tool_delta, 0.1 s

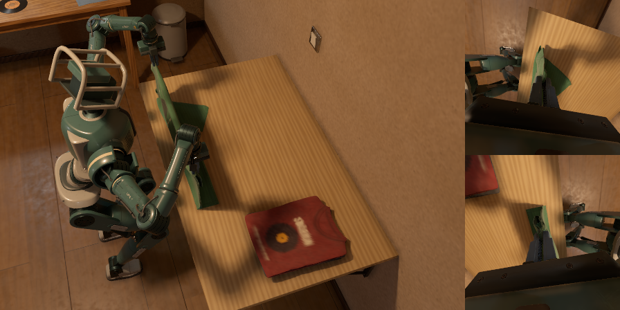R -97 1360 977, 5 100 2, -94 6 -35, 5. L -304 1358 1561, 6 100 2, 94 -6 34, 5. Base. Camera 2387, 2 79 61, 100 -3 0

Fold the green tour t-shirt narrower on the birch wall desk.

R500508496500500500501 L500492495499501500502 B500500500
